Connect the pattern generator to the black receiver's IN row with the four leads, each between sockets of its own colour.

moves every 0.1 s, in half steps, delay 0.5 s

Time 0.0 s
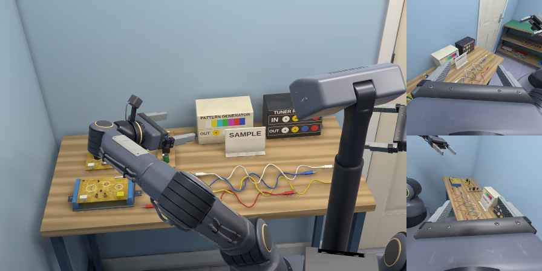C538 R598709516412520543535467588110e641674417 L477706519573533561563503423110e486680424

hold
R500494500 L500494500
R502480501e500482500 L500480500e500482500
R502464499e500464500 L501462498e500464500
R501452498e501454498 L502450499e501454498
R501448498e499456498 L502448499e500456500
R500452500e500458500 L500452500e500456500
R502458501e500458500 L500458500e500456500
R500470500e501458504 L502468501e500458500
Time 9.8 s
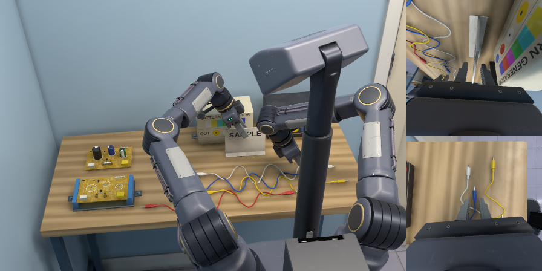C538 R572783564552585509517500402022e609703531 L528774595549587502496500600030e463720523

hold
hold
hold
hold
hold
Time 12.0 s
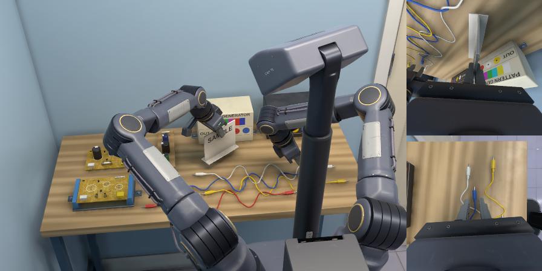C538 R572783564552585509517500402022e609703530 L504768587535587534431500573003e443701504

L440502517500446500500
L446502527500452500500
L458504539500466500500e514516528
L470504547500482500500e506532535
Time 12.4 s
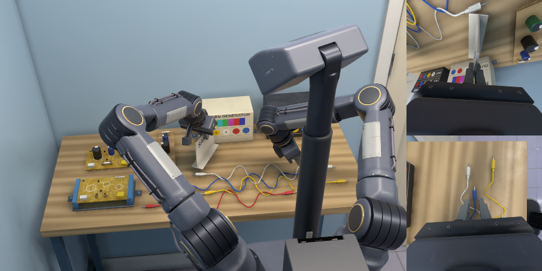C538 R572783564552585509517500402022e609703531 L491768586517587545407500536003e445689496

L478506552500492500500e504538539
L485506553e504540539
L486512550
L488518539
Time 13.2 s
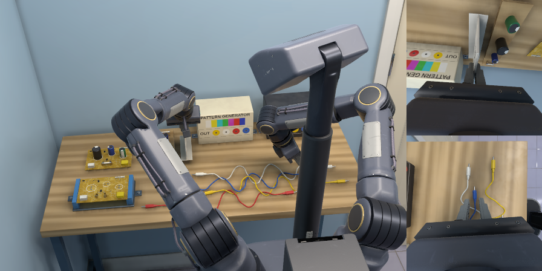C538 R572783564552585509517500402022e609703531 L474771602497588548400500494003e451690503

hold
hold
hold
L501500498500500500519
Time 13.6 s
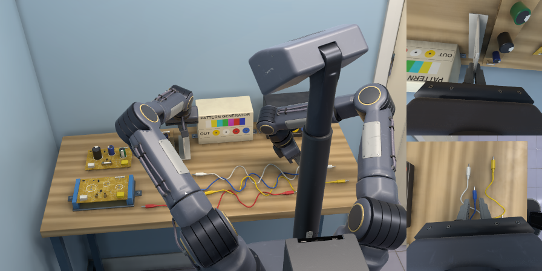C538 R572783564552585509517500402022e609703531 L472775607497588548400500494003e452696508

hold
hold
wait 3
L501490494
L501476485
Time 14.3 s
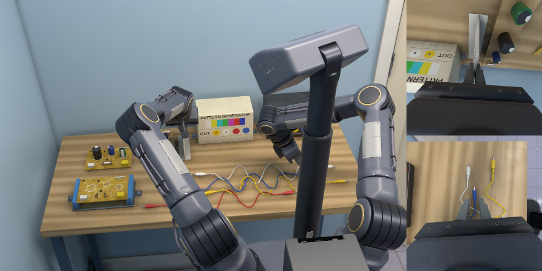C538 R572783564552585509517500402022e609703531 L472775607497587549400500494003e452696508

L504462477
L504452472497500501500
L503450465493510505500
L503454456487522511500
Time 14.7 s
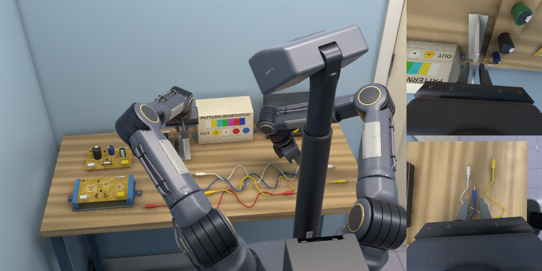C538 R572783564552585509517500402022e609703531 L472775607497587549400500494022e452696508

L505470446479534518500
L504486438473542524500
L504500434470546525500e497498494
L504504431469548527500e497498496
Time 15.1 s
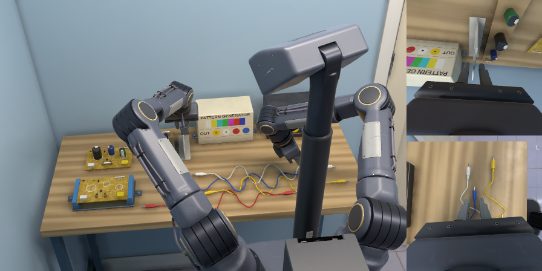C538 R572783564552585509517500402022e609703531 L473767602497588548400499494022e451691504

L503510433472548526500
L505514432470548525500
L504518434469548527500
L502520437469548527500
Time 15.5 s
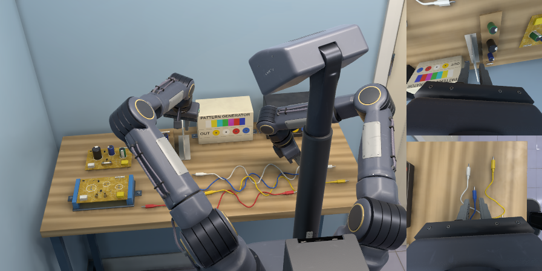C538 R572783564552585509517500402022e609703531 L473763591495594534403487522022e451686500

L501524439469546527500
L502528442472546526500
L503532445472548526500
L502534446470548525500e513516523
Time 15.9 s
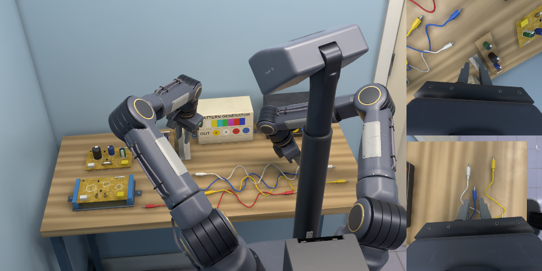C538 R572783564552585509517500402022e609703531 L474765577486598517421479557022e451685498

L502536451470546525500
L502534455472544526500
L501528464477536521500
L501522473482528515500
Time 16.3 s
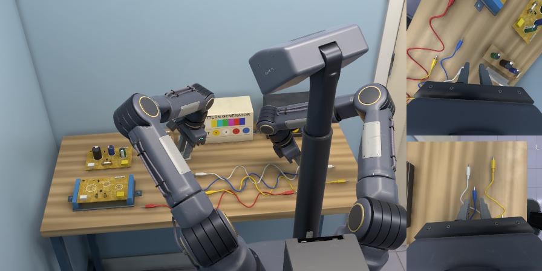C538 R572783564552585509517500402022e609703531 L474771565470595504450481584022e454684500

L501516482490518510500
L502510492
L502508496
hold
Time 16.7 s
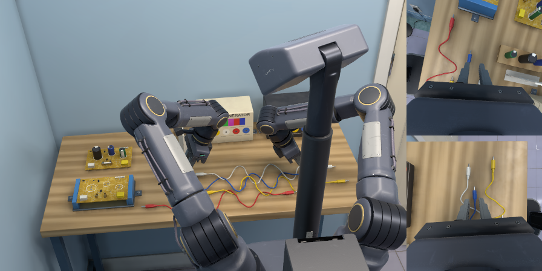C538 R572783564552585509517500402022e609703531 L474778555453588497483494598022e457687505

L499502497
hold
hold
hold
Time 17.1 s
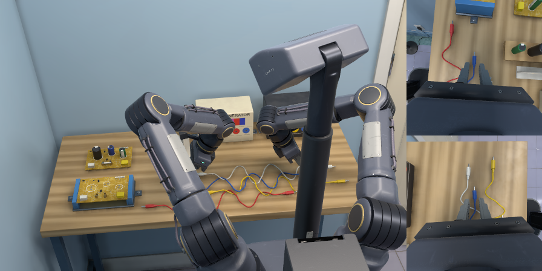C538 R572783564552585509517500402022e609703531 L474782552448585497494500600022e459688507

R510510499500502500500 L494512499500498500500
R519524499500504500500 L487526499
R525536500500506500500 L480538498500496500500
R522538501 L480540498e487528511
R518534501500502500500 L483534498500498500500
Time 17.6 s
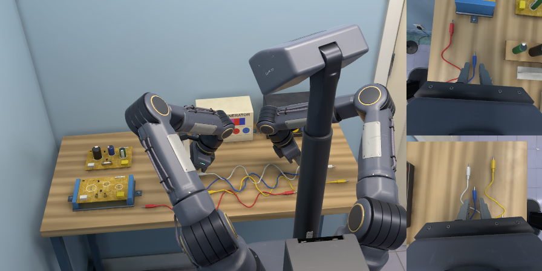C538 R572783564552585509517500402022e609703531 L474782552448585497494500600022e459689508

R512524500 L488524498
R505512498
L499502497
R501498498 L501498498
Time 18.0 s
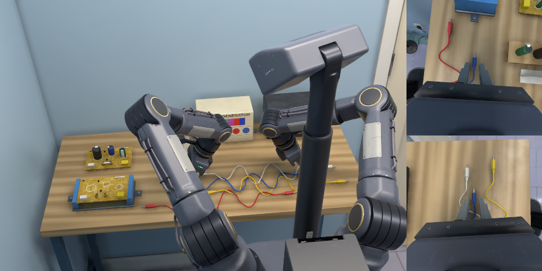C538 R575787564552585507515500401022e610705531 L472787552448585496492500600022e458691509

R501498498502500501478 L501498498500500500478
hold
hold
hold
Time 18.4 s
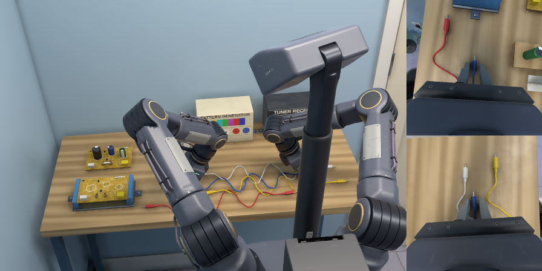C538 R578793564552585507514499401022e612708532 L469793552448585495491500600022e457695510

hold
hold
hold
hold
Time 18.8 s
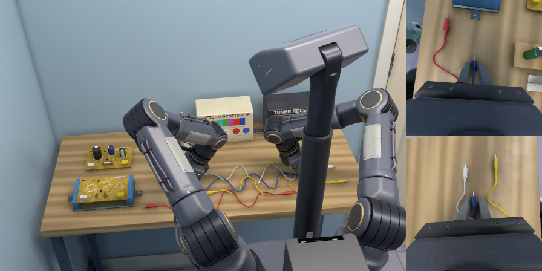C538 R578793564552585507514500401020e612708532 L469793552448585495491500600014e457695510

R501484498500496500500e505498498 L505476503500504500500
R500466500500488500500e508486493 L513452509500512500500
R502450505500474500500e515470485 L536444522500528500500
R503444511500460500500e520462479 L559454537500544500500
R505446523500450500500e527462476 L573468549500554500500
R509450534500446500500e532466474 L581482556502558501500
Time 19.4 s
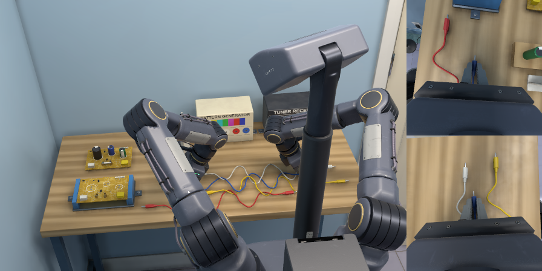C538 R578793564552585507514500401011e612708532 L469793552448585495491500600010e457695510

R510458544500446500500e534474475 L584490555503558499500
R513466551500446500500e539482476 L587490554501558498500
R513470555502444501500e542488477 L588488555500560500500
R513474555502446501500e541492479 L585490553500558500500
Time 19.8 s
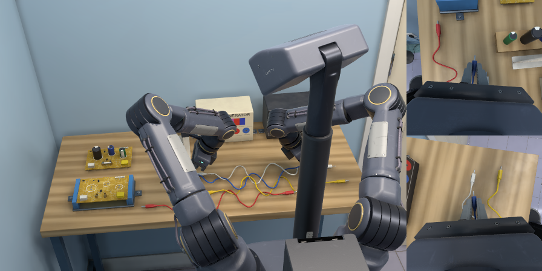C538 R578783566549585519536500407011e615702529 L478783559449585508516501599010e460690509

R513476555502444501500e541496479 L588488555501560498500
R511478554500444500500e541502479 L586490552501558498500
R510478553500444500500e539510483 L587490550501558498500
R509484555502444501500e536516488 L587490553501558498500
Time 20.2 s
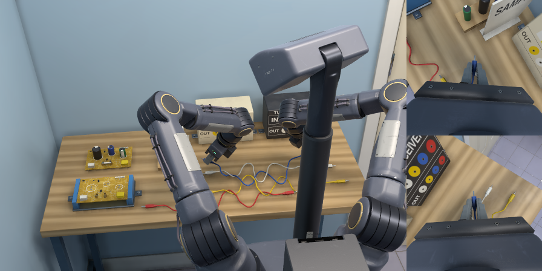C538 R580775576538585536569500428011e622696523 L496780571456585528555501583010e466691513

R505496553502448501500e531526497 L575498555503556499500
R499508547501452498500e525534505 L558508557503552499500
R494514536501460498500 L533518548500542500500
R494512524502472501500 L512520536500528500500
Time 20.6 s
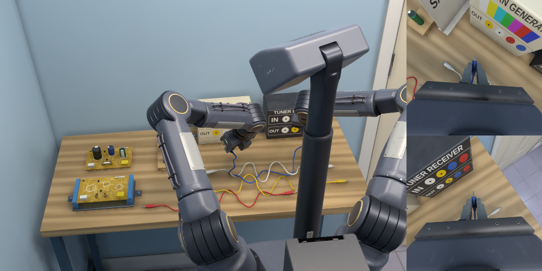C538 R583770588520586548592500461011e631695519 L514778582472586544585501553010e471694516

R496508511502486501500 L502514522501516498500
R498504508500496500500 L499508511
R498504504
L497502501
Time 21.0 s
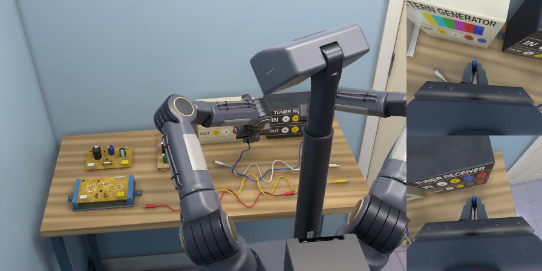C538 R584770599502586552600500497011e638699517 L529779594491585551599500516010e475699521

hold
hold
hold
hold
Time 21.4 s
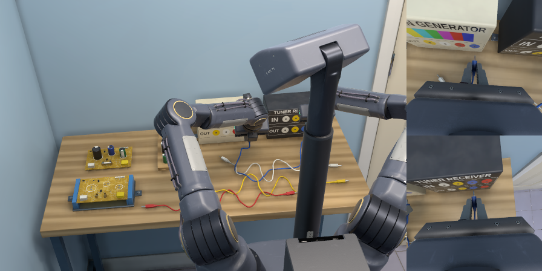C538 R583772603497585552600500506011e640703518 L530782599497585552600500506010e474704522

hold
hold
L496498498
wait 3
R497498510 L500500509
R496500523 L497500521
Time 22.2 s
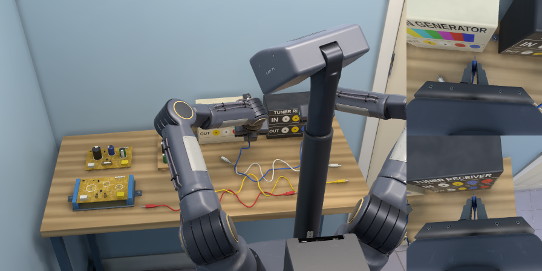C538 R583773603497585552600500506011e639703518 L530782599497585552600500506010e474704523

R495500525 L496500523
R498498517 L498498517
R498496512 L499496513
R500498512 L499496513
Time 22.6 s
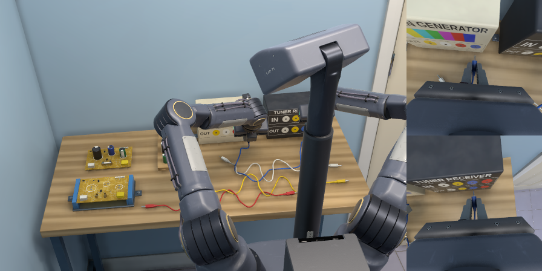C538 R583773603497585552600500506011e639703518 L529782599497585552600500506010e474704522

R499498513 L499498513
R498498517 L498498517
R497498521 L497498521
R497498521 L498498524
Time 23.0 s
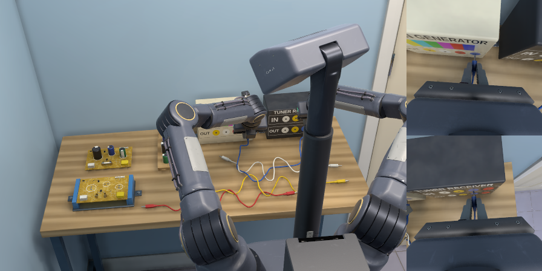C538 R583773608497585552600500506011e637705521 L529782604497585552600500506010e475706524

R499498522 L498498524
R498498520 L498498524
hold
L498498517
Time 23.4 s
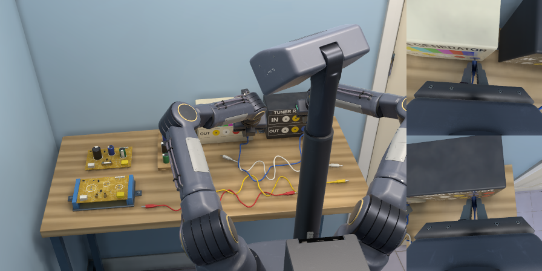C538 R582773610497586551600500506011e635706522 L529782607497586551600500506010e477708525

hold
hold
R500498509e508506498 L499498506e494504499
R501498498 L499498497
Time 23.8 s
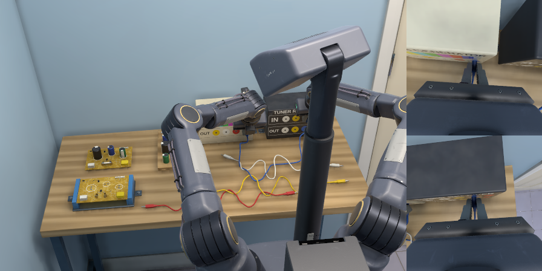C538 R582773611497587550600500506011e633708524 L529782608496587550600500506010e479709525

R500496496 L498498495
L498498495
R499496497
L500498496
hold
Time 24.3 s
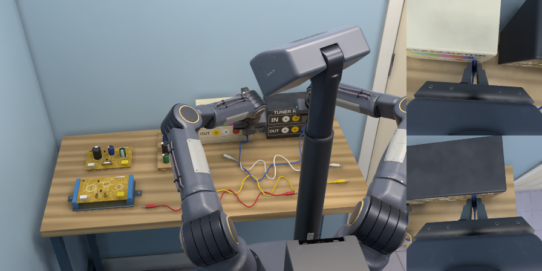C538 R582773611497586550600500506011e634708524 L529782608497586551600500506010e478710525

hold
hold
R500496500 L499498497
R499496502500500500511 L500498500500500500511
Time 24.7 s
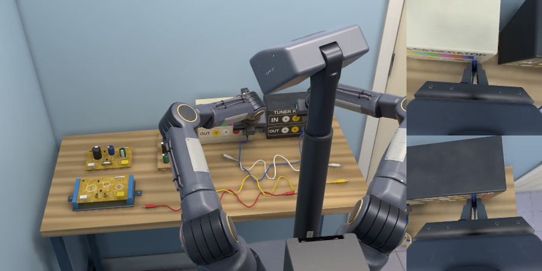C538 R582773611497586551600500506011e635707523 L529782608497585552600500506010e477709525

hold
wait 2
R499498497
R499488493 L498490495
R501476487503502499500 L499482490500498500500
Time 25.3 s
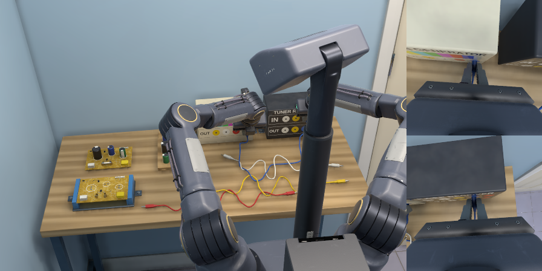C538 R582773611497586551600500506011e635708523 L529782608497585552600500506010e477709525

R504464477503516499500 L497472485500492500500
R505462471500532500500 L500470479500484500500
R507468463500546500500 L497470476502476501500
R509480455500554500500e475472500 L497476473502472501500
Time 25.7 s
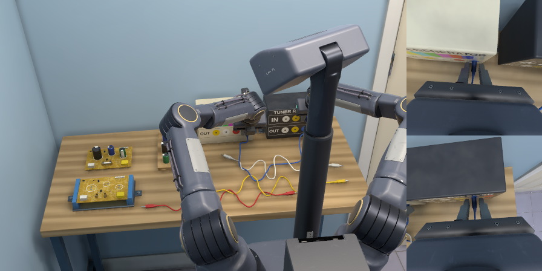C538 R582773612497586551600500506022e635708523 L529782608497585552600500506021e477709525

R512488449500560500500 L497478469500470500500
R513498448500562500500 L497486464500470500500
R515508449500562500500 L496492461502470501500e514490499
R516516450498562499500 L494498460502470501500
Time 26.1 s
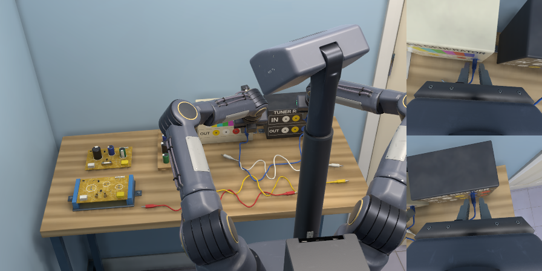C538 R583766608503585552600500495022e634701521 L529777606494585552599500512021e477705524

R519524453498560499500e474512518 L490504465500470500500
R520528456500560500500 L483508468500470500500
R521532457500562500500 L478512470500470500500
R519532458500562500500 L474516472502470501500
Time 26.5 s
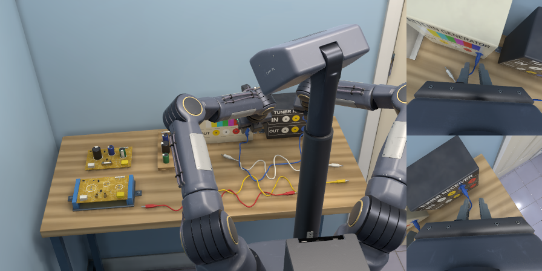C538 R586764598523585547589500455022e629695520 L528773600483585550595500533021e481700522

R518532460500560500500 L471518477501470503500
R518532460500560500500e487530520 L472520480499470502500
R517530461500558500500e492532518 L473518483500472500500
R514530462498554499500e494528515 L475518484500472500500
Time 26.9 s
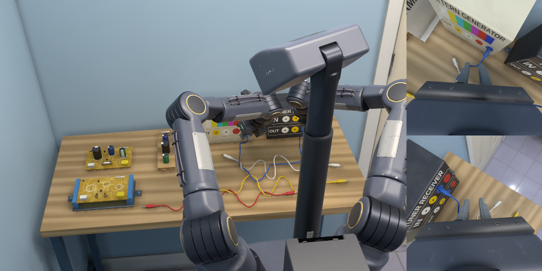C538 R590769589542585532561500421022e624696523 L526774592472585546585500553021e483698522

R509520471498542499500e494520511 L480514487500478500500
R507514479500530500500e498516508 L485510490500486500500
R506510485500516500500 L488506493500494500500
R504508489 L491504495
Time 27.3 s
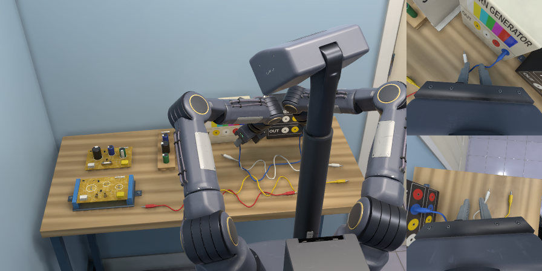C538 R594776580551585511521500402022e620700526 L521778588462584539572500570021e484698522

L493502496
R500500496 L497502496
L499500497
hold
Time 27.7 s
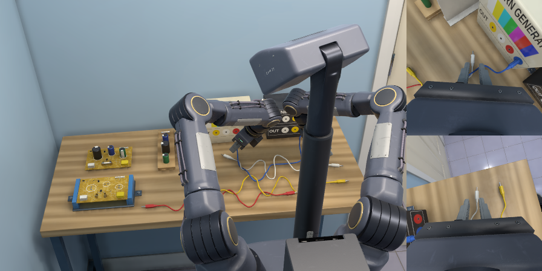C538 R596781574552585494489500401022e620704528 L516781585457584532559500580021e485700523

hold
R506510497 L489504508500498500500
R514524496500502500500 L478514515500496500500
R519536494500504500500 L474530518
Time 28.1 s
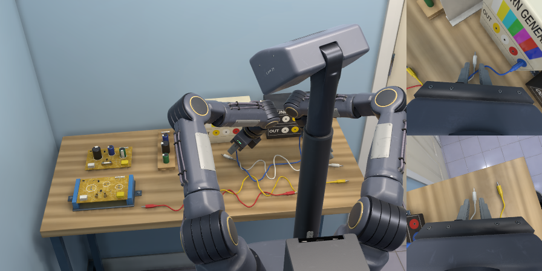C538 R597782573552585492486500401022e620704528 L515782585456584532559500581021e484700523

R521538495500504500500 L480540512502496501500
R517532494 L487538507e500532512
R512522495500502500500 L495528502500500500500
L496514498
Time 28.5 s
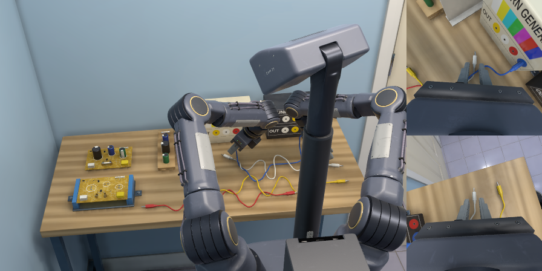C538 R597783573552585492486500401022e621704528 L515783585456584532558500581021e484700523

R501500498 L496508495
hold
R498498499501500498488 L496502495499498502488
hold
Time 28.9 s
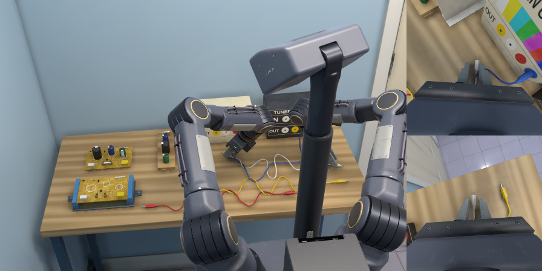C538 R601791572552585491484499401022e623708529 L511790589455584531556500583021e484705525

hold
hold
hold
R499498497
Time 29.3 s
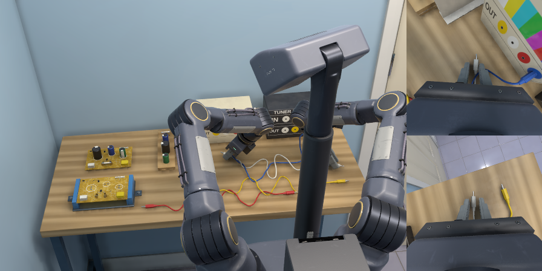C538 R602792572552585491483499401022e623709529 L511792589456584531557499582022e483707525

hold
hold
R499502497 L495504497
R499506497 L495510497
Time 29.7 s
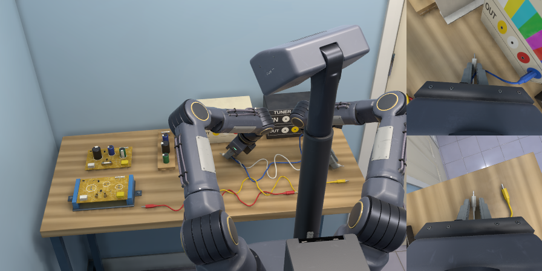C538 R602792572552585491483500401022e623709529 L511792589455584531557499582010e484707525

R499508497500500500494 L495512497497500501494
R499508497499500502494 L493508496497500501494
R499506497499500502494 L493506496500500500494
hold
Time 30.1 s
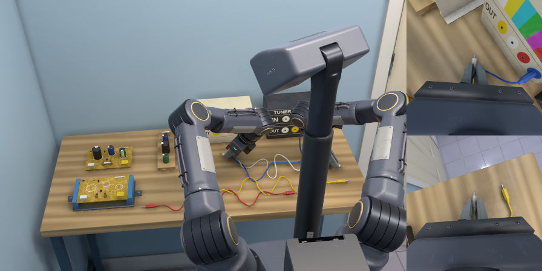C538 R602792572552585491483500401012e623708529 L511792589455584531556499583010e484707525

hold
hold
hold
hold
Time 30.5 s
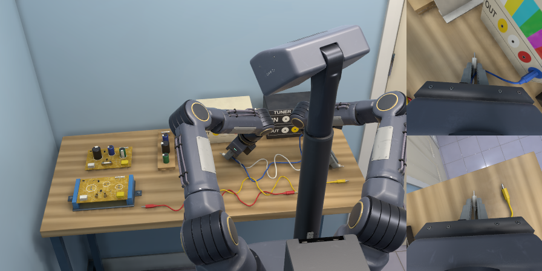C538 R602793572552585491483500401012e623709529 L511793589455584531557500582011e484707526

L493504496
L493502496497498501510
L493502496497498501507
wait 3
L493502501
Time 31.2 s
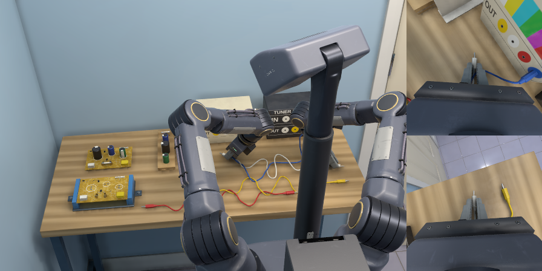C538 R602793572552585491483500401011e623709529 L511793589456584532557499582011e484707526

L491502504
L491504504
hold
hold
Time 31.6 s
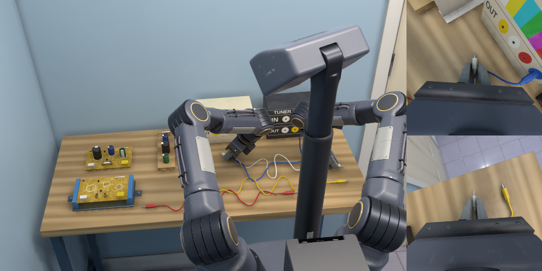C538 R602793572552585491483500401011e623709529 L511793589456584531557499582018e483707526

L495504497499500502482
hold
hold
hold
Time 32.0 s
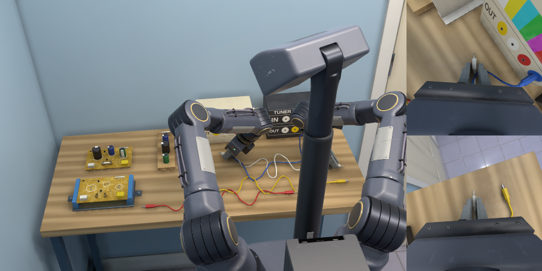C538 R602793572552585491483500401011e623709529 L510793590456584531557499582018e483708526

hold
hold
hold
hold
L494504494497498501510
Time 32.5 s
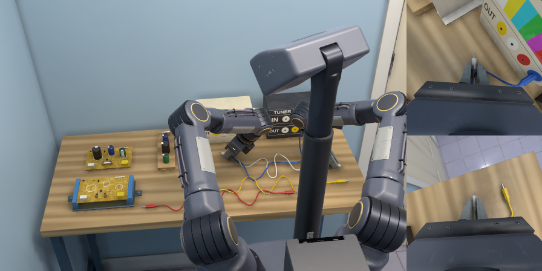C538 R602793572552585491483500401011e623709529 L510793590456584532557499582011e484707526

L494504494497498501509
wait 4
L497488496
L501458494499500502500
L506438494
